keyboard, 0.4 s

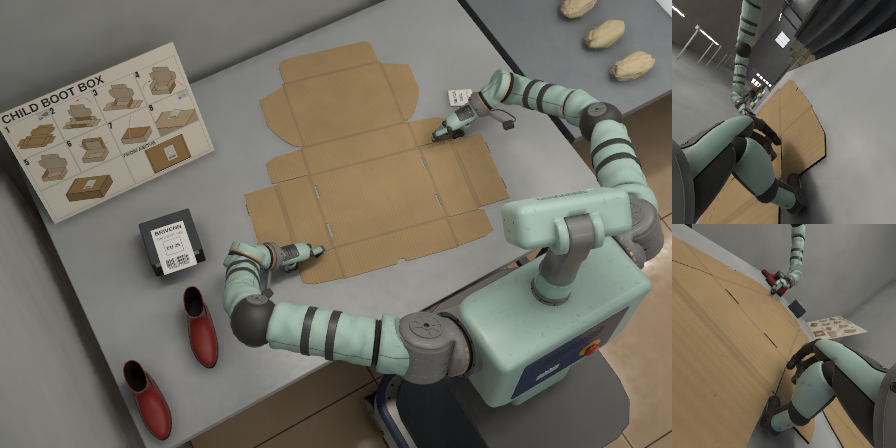R 332 1689 1022, -27 96 -11, -88 -30 -37, 28, tips 13 12 91, 13 67 91, 5 37 63. L -12 1690 683, 26 96 14, -86 29 -42, 29, tips 13 -11 90, 13 -68 91, 5 -37 62. Base. Camera 1696, 3 91 42, 100 -3 0

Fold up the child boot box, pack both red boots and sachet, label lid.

R> d9 q4 z2 thumb -1 -1 -1 L> d48 s37 e1
